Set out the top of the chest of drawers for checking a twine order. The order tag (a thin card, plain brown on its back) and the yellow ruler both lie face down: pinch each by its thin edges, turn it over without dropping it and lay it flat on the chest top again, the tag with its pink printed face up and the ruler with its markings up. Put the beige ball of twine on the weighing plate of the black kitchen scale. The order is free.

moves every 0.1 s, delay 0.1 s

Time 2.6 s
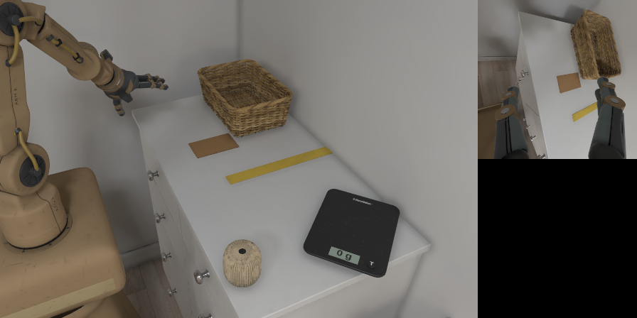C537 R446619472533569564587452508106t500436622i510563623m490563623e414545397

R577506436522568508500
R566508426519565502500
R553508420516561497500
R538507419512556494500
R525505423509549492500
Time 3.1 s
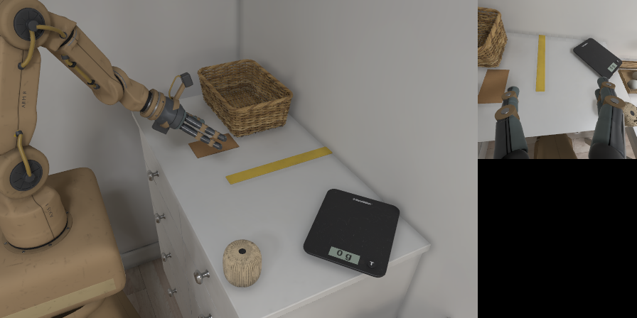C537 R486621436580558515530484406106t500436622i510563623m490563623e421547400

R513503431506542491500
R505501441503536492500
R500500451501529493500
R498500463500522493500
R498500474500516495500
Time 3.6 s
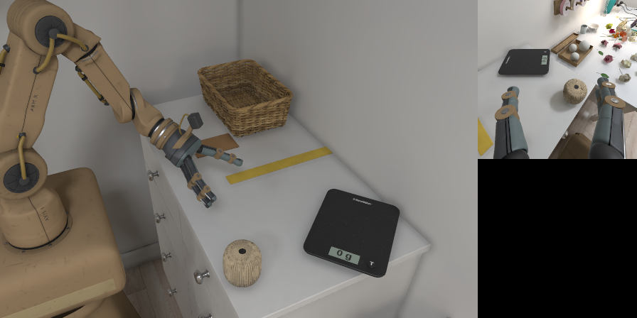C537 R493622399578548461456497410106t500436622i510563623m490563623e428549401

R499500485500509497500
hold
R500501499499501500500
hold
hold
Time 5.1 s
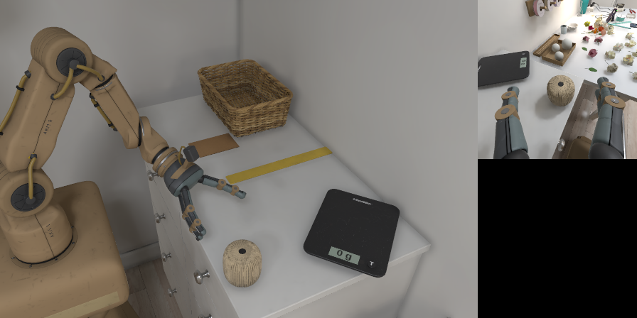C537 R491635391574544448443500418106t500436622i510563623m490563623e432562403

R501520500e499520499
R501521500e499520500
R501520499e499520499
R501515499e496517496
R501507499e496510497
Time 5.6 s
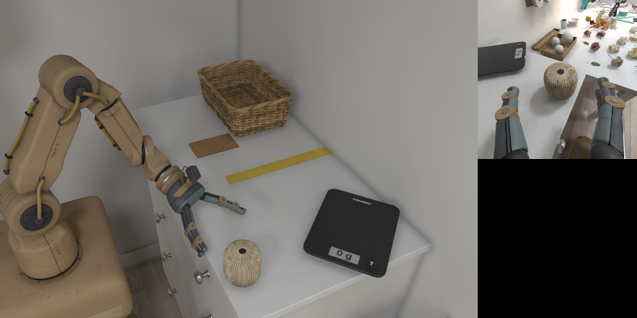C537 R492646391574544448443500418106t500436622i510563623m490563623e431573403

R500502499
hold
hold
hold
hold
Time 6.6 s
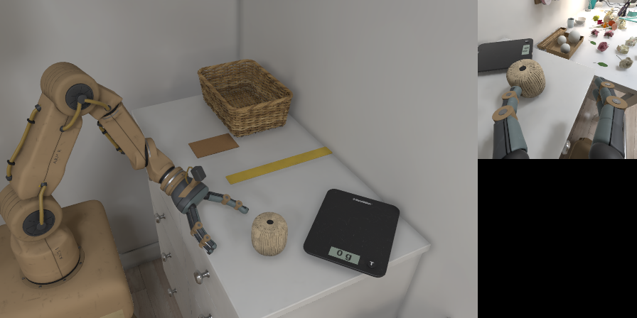C537 R495647396578543454449500414103t500441622i510558623m490558623e431576403

R526512517500487500500t500509503i500494502m500494502
R529515512500488500500t500501500i500499500m500499500
R530518505501493501500t500504501i500496501m500496501
R529519499t500507501i500494501m500494501
R523515495500499500500t500497499i500503499m500503499
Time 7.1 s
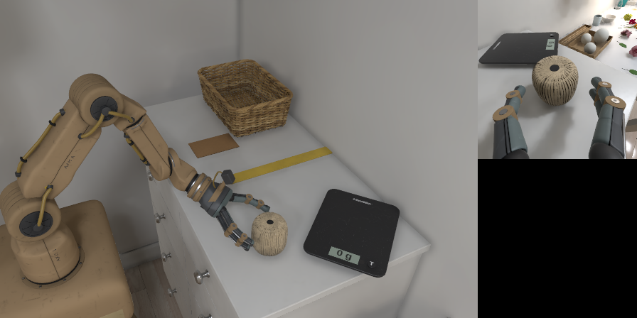C537 R510655403584544468464500407093t500446624i510554625m490554625e440583405

R517510494i500504498m500504498
R509505496
Rt500497499
Rt500499499
hold
hold
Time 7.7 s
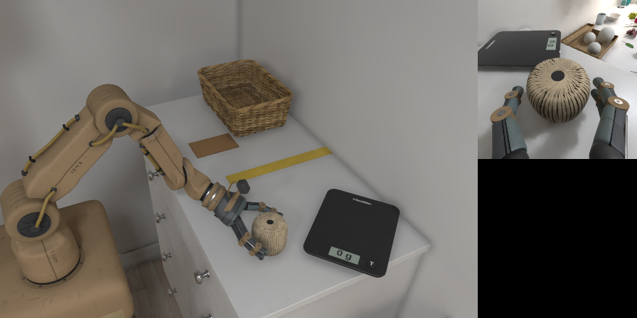C537 R516659401584544469465500406099t500443623i510556623m490556623e446588405

hold
R501501499
R502501499
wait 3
Rt500506500i500494500m500494500
Rt500512500i500488500m500488500
Rt500512500i500488500m500488500
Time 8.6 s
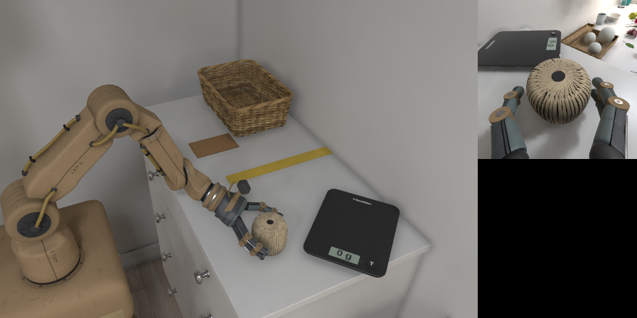C537 R516659401584544469465500406093t500446622i510553623m490553623e446588405

Rt500508500i500488500m500488500
Rt500505500i500488500m500488500
Rt500504500i500488500m500488500
Ri500488500m500493500
Rt500499500i500499500m500499500
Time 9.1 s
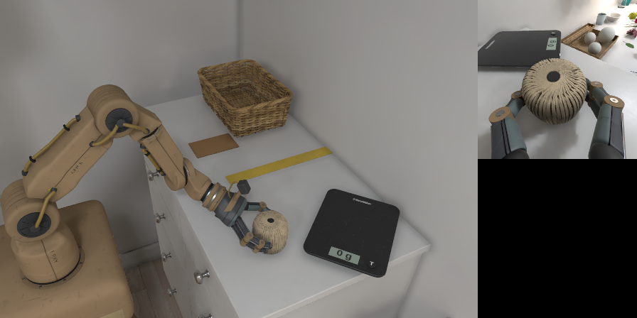C537 R516659401584544469465500406068t500454622i510536623m490537623e446588405

Rt500507501i500498500m500496500
Rt500514501i500494500m500493500
Rt500515500i500492499m500492499
Rt500517499i500487499m500486499
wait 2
R505489500500499500500i500487498
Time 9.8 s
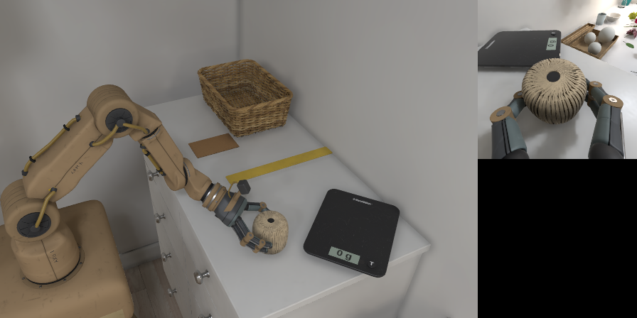C537 R516659401584544469465500406066t500456623i510536623m490537623e446588405

R511478502500498500500
R523474505501496500500
R535476507501493500500
R541482509500491499500
R544487510500490499500
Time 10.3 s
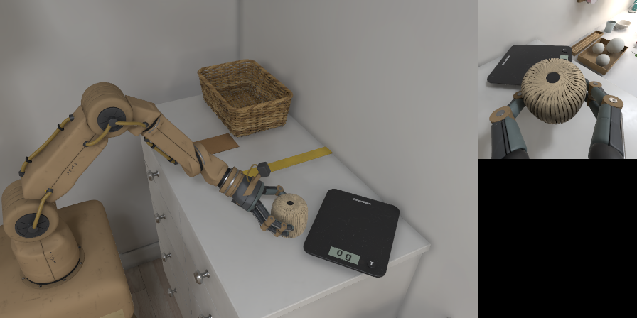C537 R528648404586545476473500404066t500456622i510535623m490537623e445585401

R546492511500490499500
R547496511500490499500
R546502511500490500500
R543506510500491500500
R533510508501494499500
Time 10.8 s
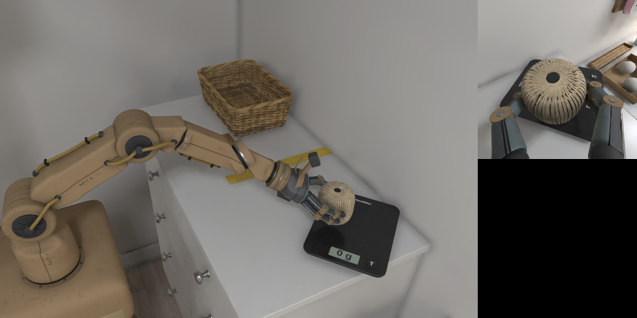C537 R553647411589545490490500401066t500456622i510535623m490537623e456597400

R522512505
R511508503
R504503501500499499500
hold
hold
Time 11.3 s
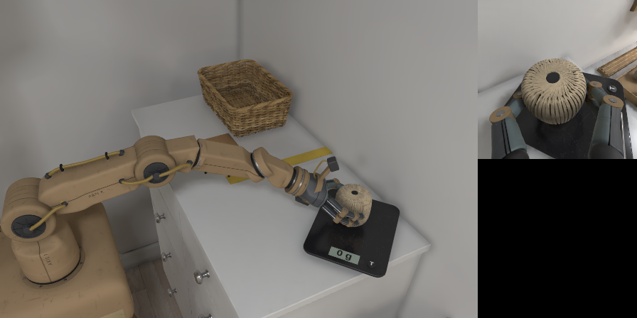C537 R561650413590544494494500400066t500456622i510535623m490537623e461611400

R500506499
R500512499
R500511499
R500507499
R500504499
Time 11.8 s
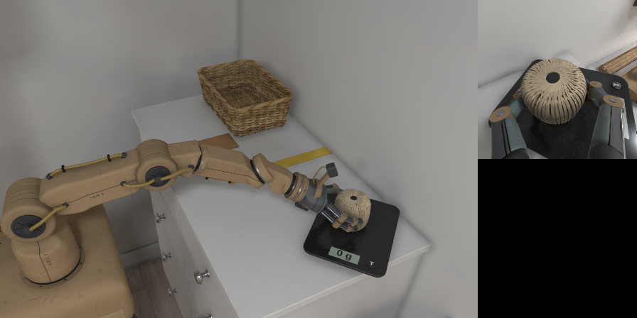C537 R561654413590544494494500400066t500456622i510535623m490537623e462613400

hold
hold
R500502499t500508500i500494500m500493500
Rt500500501i500499500m500500501
Rt500499500i500501500m500501500
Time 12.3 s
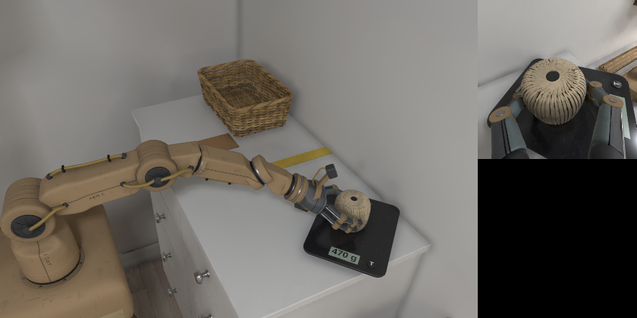C537 R561655413590543495494500400067t500455622i510536623m490537623e462613400

Rt500499500i500502500m500502500
Rt500499500i500502500m500502500
Rt500498500i500503500m500503500
Rt500493500i500511500m500509500
Rt500488500i500516500m500514500
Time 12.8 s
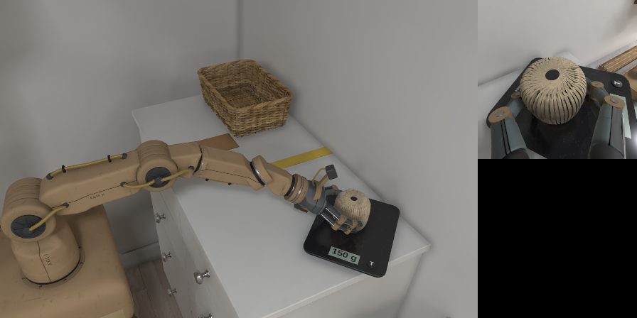C537 R561655413590544494494500400073t500452622i510539623m490540624e462614400

Rt500492500m500513500
Rt500498499m500508499
hold
Rt500501500
Ri500501500
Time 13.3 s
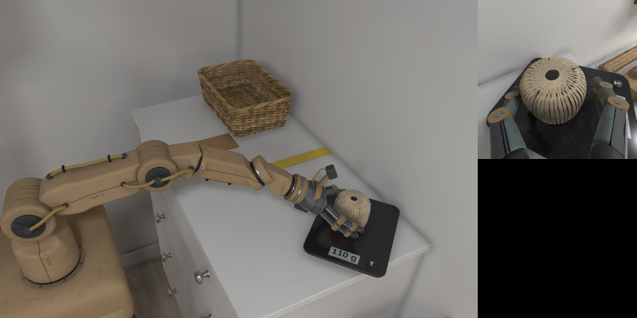C537 R561655413590544494494500400096t500444622i510554623m490554623e462614400

hold
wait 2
R497487499t500506500i500495500m500494500
R493473499500499499500t500512500i500489500m500488500
R490462497500498498500t500511500i500488500m500488500
R489455494500497497500t500508500i500489500m500488500
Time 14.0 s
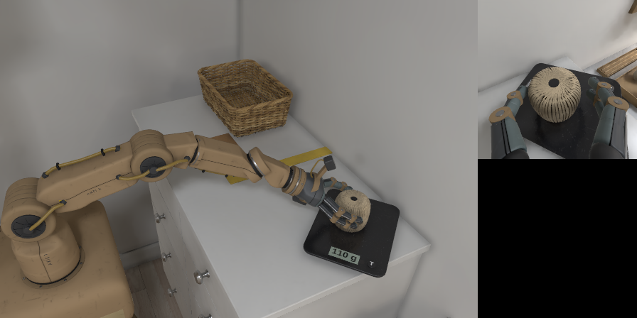C537 R559647413590543495495500400080t500452623i510548623m490547623e460607399

R486452493500497496500t500505500i500488500m500488500
R483452492500497496500t500504500i500488500m500488500
R479454492499496496500t500505500i500489500m500494500
R475457492499496496500t500508500i500495500m500495500
R469462494499496497500t500509500i500496500m500496500
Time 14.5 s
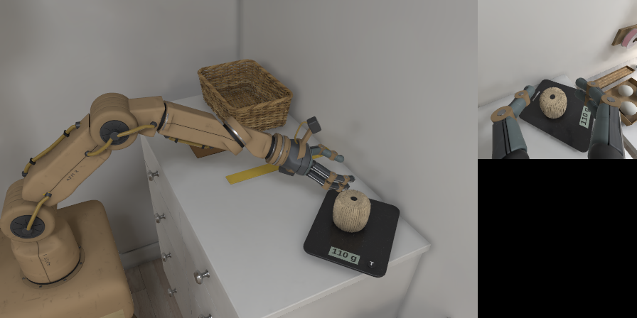C537 R549621409593536502502500400057t500460623i510531623m490532623e449586394

R464467496498496498500t500509500
R458477502497495498500t500501499i500495499m500495499
R456489508497495499500t500508498i500491498m500491498
R460504517498495501500t500502500i500499500m500499500
R467518526498495502500i500503501m500503501
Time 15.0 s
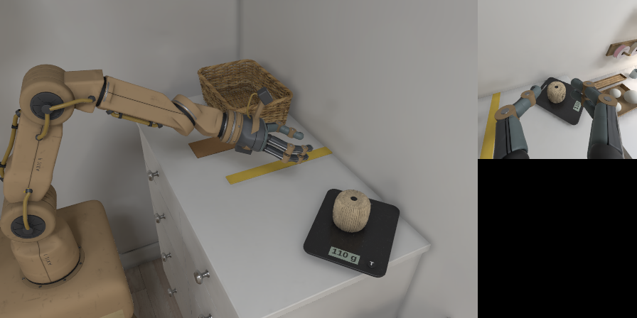C537 R527608411594532508511495401039t500471621i510524622m490524622e429571389

R475527531498496502500
R480532534498496503500
R483534535497496503500i500501500m500501500
R485534535496496503500
R485534534495496504500
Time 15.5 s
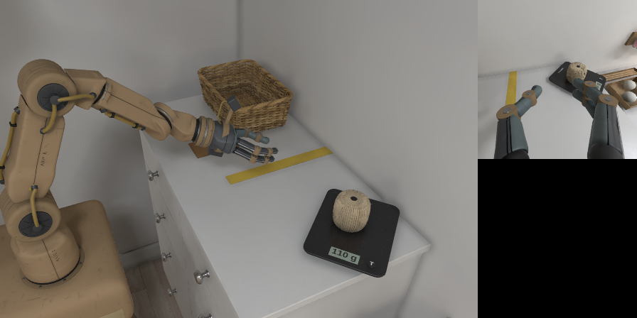C537 R513624429592536513518491402043t500471622i510528623m490528623e426571395

R484535533495495504500
R483535532495494504500
R482534532495494505500
R482533532495493506500
R482530532496491508500
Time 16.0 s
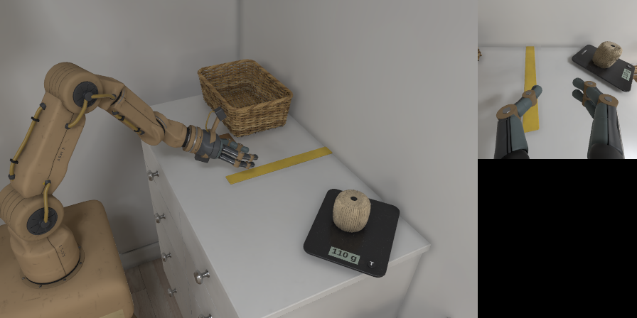C537 R503643448588544518528482406043t500471622i510528623m490528623e431578408

R484521531499489510500
R488511529502487511500
R495503522503488509500
R500499513503491506500
R502498505502495504500
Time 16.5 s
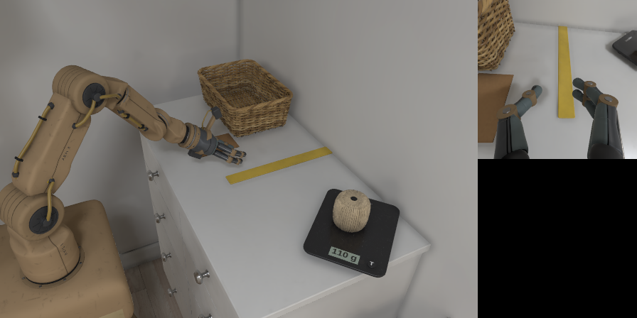C537 R497651463575557533548488413043t500471622i510528623m490528623e431582413

hold
hold
hold
R506510502501500500500
R512520505
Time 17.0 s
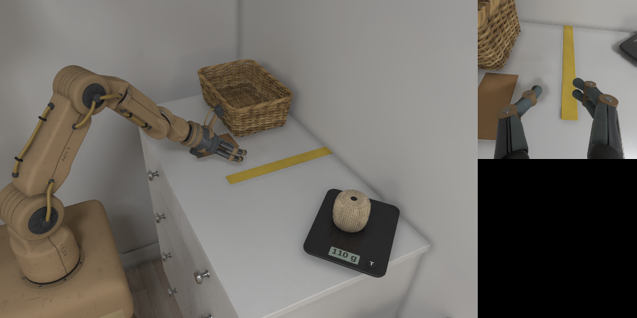C537 R497651464573558536551490414043t500471622i510528623m490528623e432582412

R512525505501499499500
R508524503
R504518501
R502511500
hold
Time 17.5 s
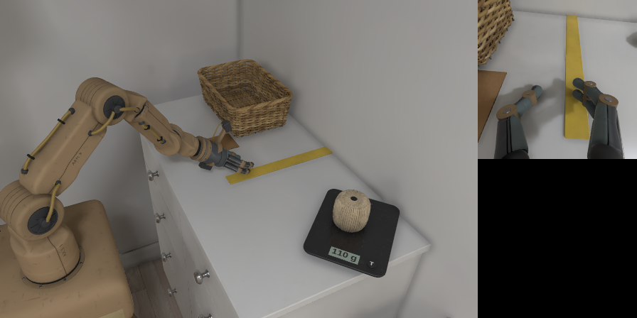C537 R501663467573557537551490415043t500471622i510528623m490528623e438590418

hold
hold
R490502498500501501500
R477502496500502501500
R468502494500503501500
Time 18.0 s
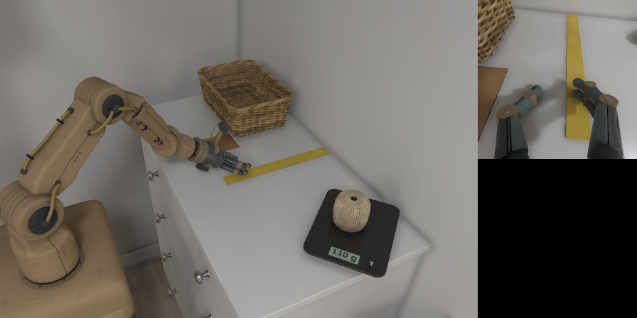C537 R498663466574557537550490414044t500471622i510528623m490530623e437590418

R463502494500504501500m500498501
R461502494501504501500
R461502494501504501500
R462502493500504501500m500498500
R462502493500504501500
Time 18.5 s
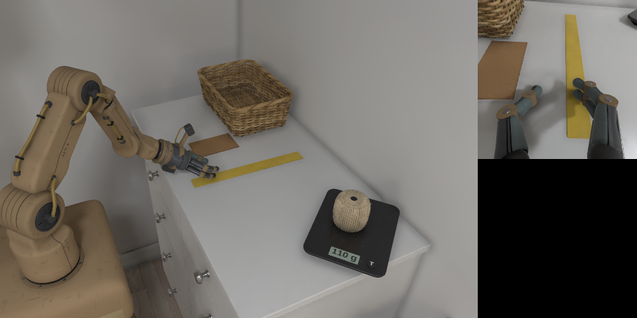C537 R477663463576556532545490411044t500471622i510528623m490529624e426585420

R462503493500504501500
R463503494500504502500
R468503495500504502500
R476503495m500497500
R487503497
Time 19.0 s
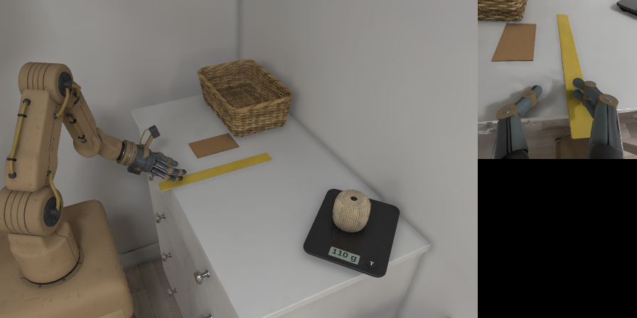C537 R458663460578556527539490409044t500471622i510528623m490529623e413583422

hold
hold
R501503499
R500502498m500497500
R498498493499499501500
R495494488498498501500
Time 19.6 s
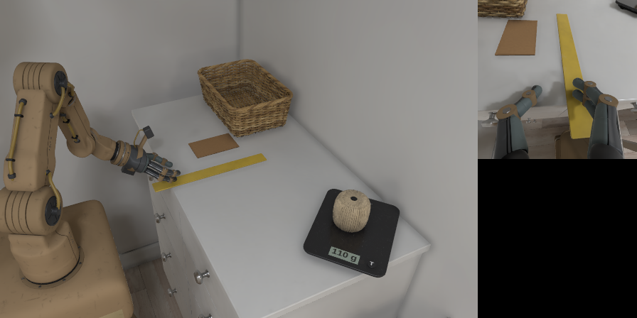C537 R455663459578557527539489408043t500471622i510528623m490528623e410583422

R494494484497495500500m500500499
R493497482495494499500m500502500
R494499484494494499500
R495500486494494499500
R497501491
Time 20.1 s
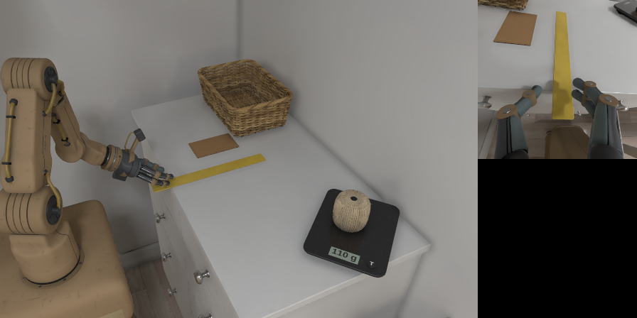C537 R452661451576558529547482414043t500471622i510528623m490527623e409578416

hold
hold
hold
R502504498
R502508498
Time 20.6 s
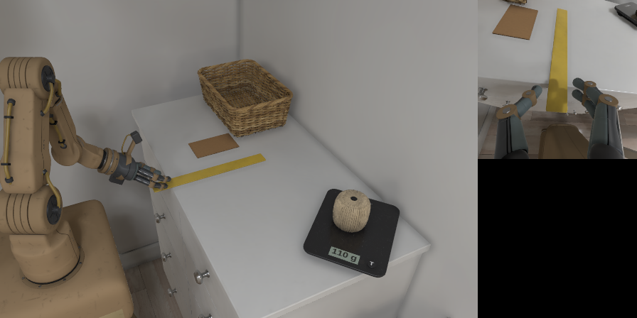C537 R451662449576558530549480415043t500471622i510528623m490528623e408578415

R502509498499499500500
R501509498
R501505499
R501502500500500501500
hold
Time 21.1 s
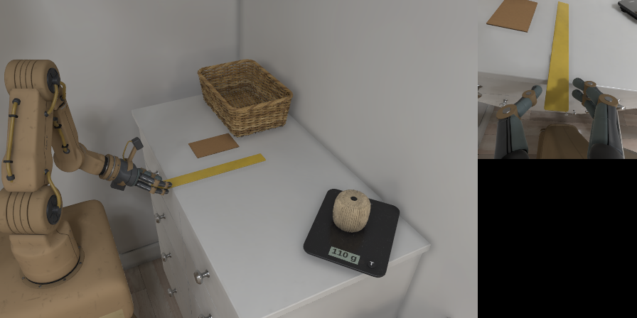C537 R451666449575559530550479416043t500471622i510528623m490528623e408580419

hold
hold
R501499499
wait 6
R502501500
hold
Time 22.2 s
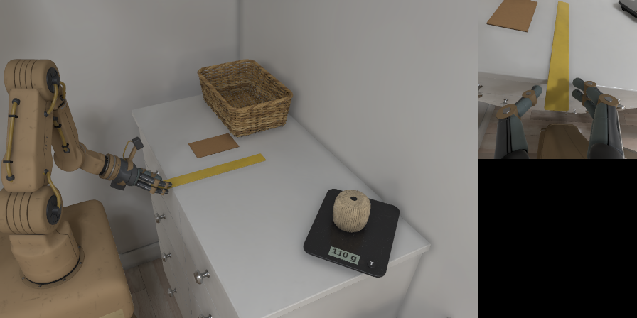C537 R451665449575559530550479416043t500471622i510528623m490528623e409580419

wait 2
Rt500502501i500504501m500498501
hold
Ri500504500
Rt500502501m500498501
Rt500502501i500502500
Rt500502501i500503500
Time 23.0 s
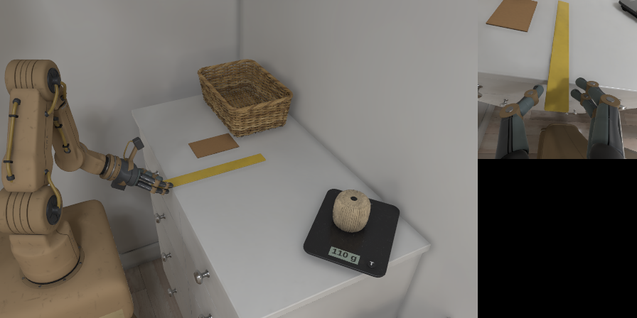C537 R451666449575559530550479416042t500473624i510533624m490526625e409580419

Rt500503500m500498500
Rt500504500m500498501
Rt500504500i500502500
Rt500504500i500502499m500498500
Rt500504500m500497500
Rt500504499i500502499m500496499
hold
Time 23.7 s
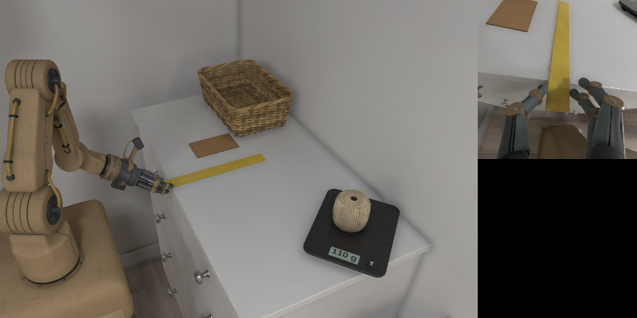C537 R451666449575559530550479416037t500479624i510536623m490524626e409580419

R501496499i500501500
R501492499t500502500
R501486499
R501479499500500501500
R501470500
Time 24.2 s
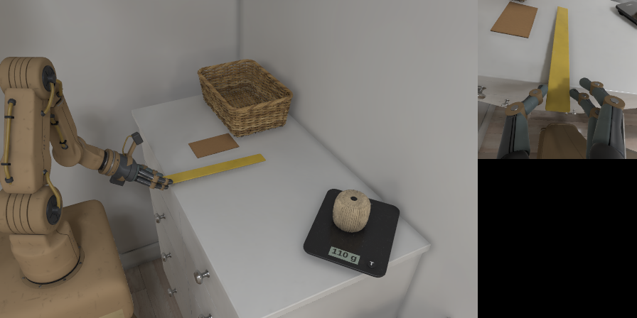C537 R451661449575559530550479416037t500479624i510538623m490524625e409578415

R501461500
R501454499
R502451498500500498500
R503449497501501497500
R503449496501501497500
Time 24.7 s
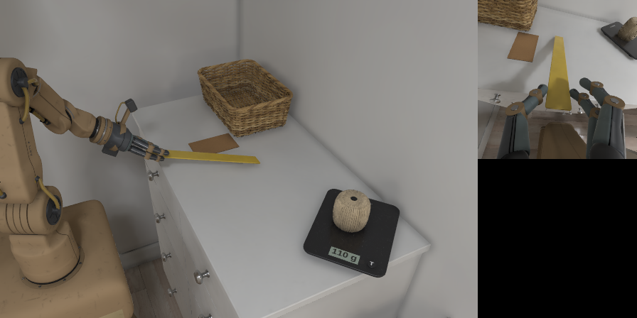C537 R451637448575559530550479416037t500479624i510538623m490524625e408568393

R503451496501500497500
R503454496501500496500
R504457495501500496500
R504461495501500497500
R504467495502501497500
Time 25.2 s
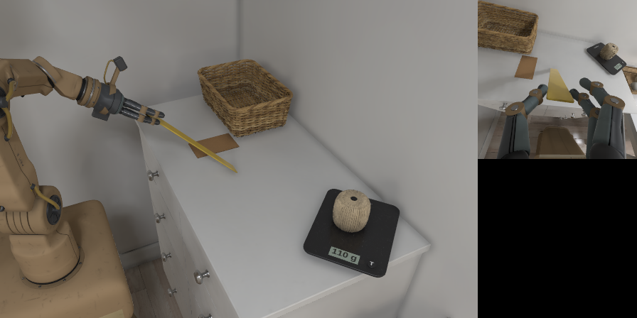C537 R452611446577554532550478416037t500479624i510538623m490524625e408567377

R504472496502501497500
R504477498501500497500
R504481499
R508486502
R513491505501500499500
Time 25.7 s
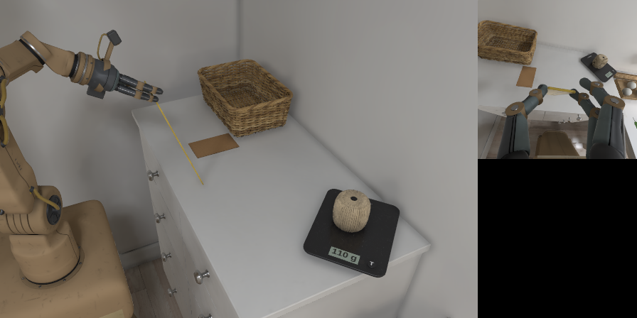C537 R453598445579551533549478416037t500479624i510538623m490524625e408568372

R518494507
R522496509
R524498510499500500500
R525499511
R526500511500500500500
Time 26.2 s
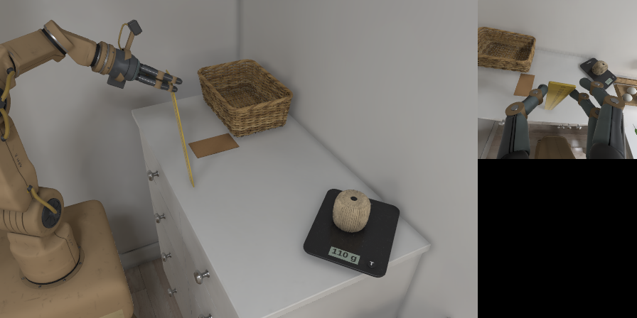C537 R464595450580551532549478416037t500479624i510538623m490524625e407567378

R527501511
R527503511
R526504511500500501500
R527505512
R528506513
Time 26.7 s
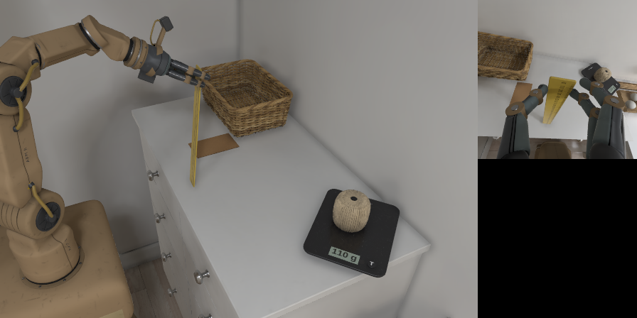C537 R478596456579552532549478416037t500479624i510538623m490524625e411567388

R530509514500500500500
R533512515
R536514516500500501500
R537517516
R539522517
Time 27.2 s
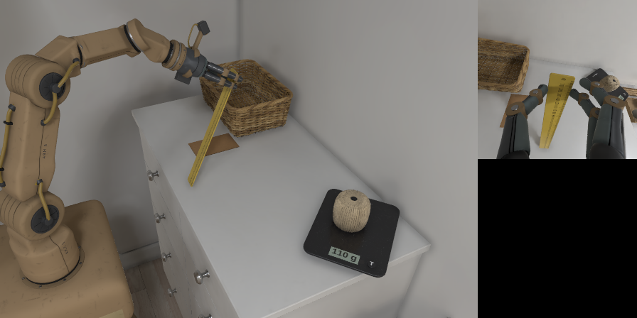C537 R495602465578554531549478416037t500479624i510538623m490524625e420572401

R539526518
R537530517501499498500
R535533516502499497500
R532537514503500496500
R527540512503500495500
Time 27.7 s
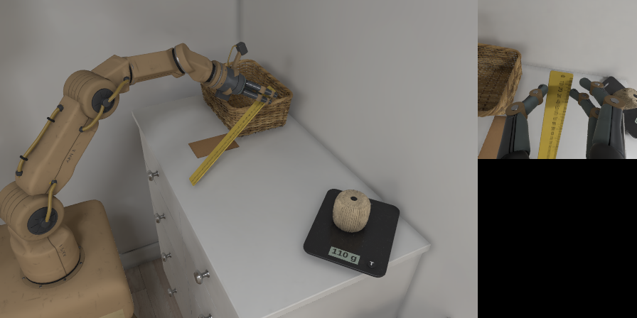C537 R517621475580551532548478415037t500479624i510538623m490524625e437588416

R519543509502500496500
R512546506502500497500
R506547503501500499500
R501548501
R500546500
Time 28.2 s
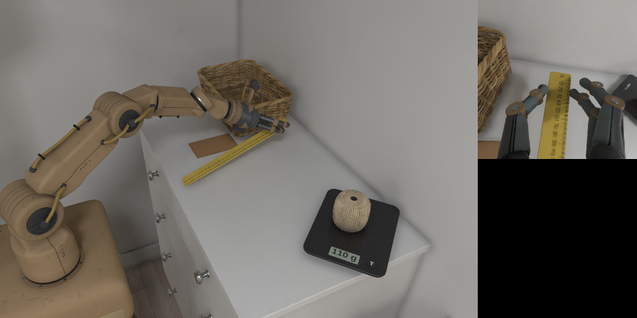C537 R523643478582547533547478415037t500479624i510538623m490524625e443599421

R501542500501499499500
R502534500501499498500
R502524500501500498500
R501516499501500498500
R500511499501500499500
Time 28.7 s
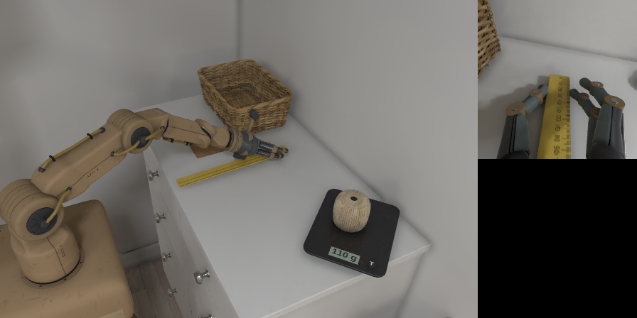C537 R524662479583543534547477415037t500479624i510538623m490524625e446612424

R500506499
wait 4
Rt500501500m500498500
Rt500499500m500499500
Ri500501500m500501500
Rt500498500i500502500m500502500
Rt500498500i500503500m500503500
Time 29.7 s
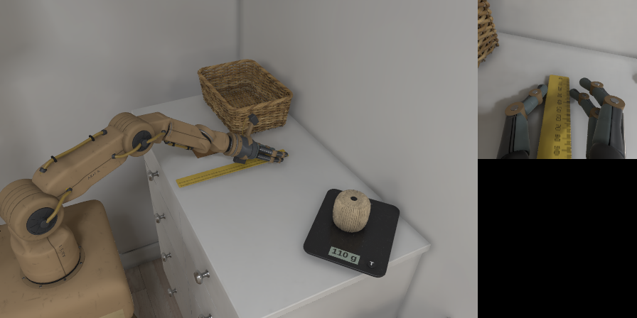C537 R524664479583543534547478415038t500478625i510538623m490524625e446613424

Rt500497500i500504500m500503500
Rt500489498i500508500m500509498
Rt500483497i500510500m500509498
R501500499t500484497i500506500m500506498
Rt500488497i500501500
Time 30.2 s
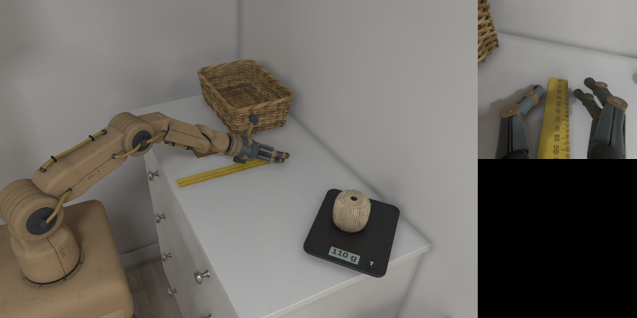C537 R524664479583543534547478414055t500470623i510546623m490532624e446613424

Rt500492498i500498500
Rt500495499i500496500
Rt500497500i500496500
Rt500498501i500495500
Rt500499501i500495500
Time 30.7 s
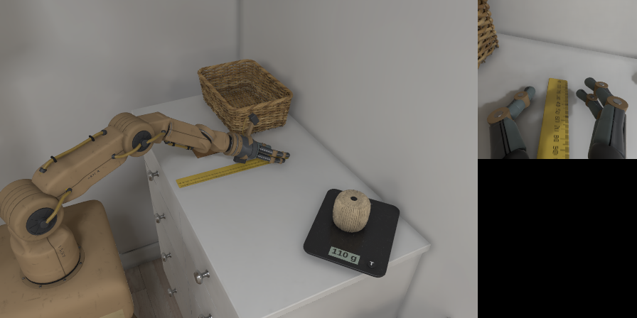C537 R524663479583543535547478414064t500461620i510544623m490534623e446613424

Rt500500502i500495500
Rt500501501i500495500m500499500
R501501499t500501501i500495500
Rt500501501i500495500
Rt500499501i500499500
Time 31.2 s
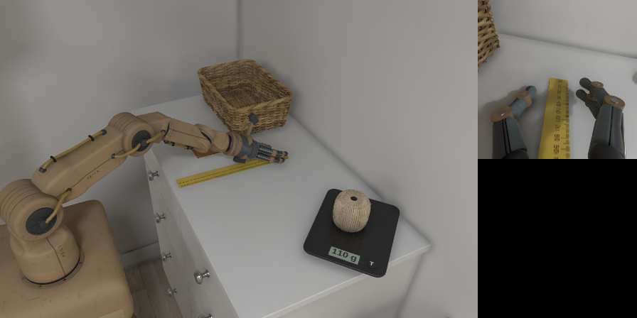C537 R524663479583543535547478415059t500462622i510537623m490534623e446613424

R497494498t500505500i500495500m500496500
R491484497499501501500i500495500
R479479495499501504500i500495500
R465481493498501506500t500501500i500499500
R456486493497501506500t500506500i500496500m500495500
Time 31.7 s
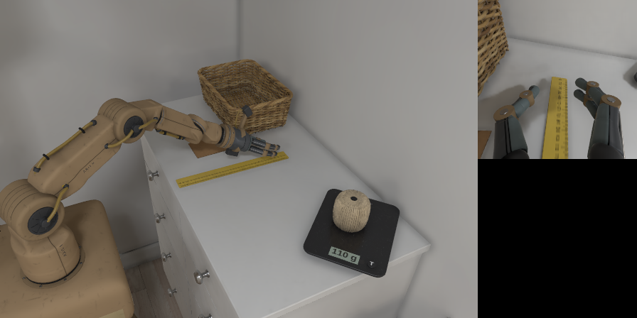C537 R517657478582547534547479414050t500467622i510531623m490530623e443604423

R452490495498501506500t500502500i500498500m500499500
R452492502499500506500t500504500i500496500m500497500
R454492511500500505500t500499500i500500501m500502500
R457493520501499505500t500499500i500501500
R461495528502499505500i500501500m500502500
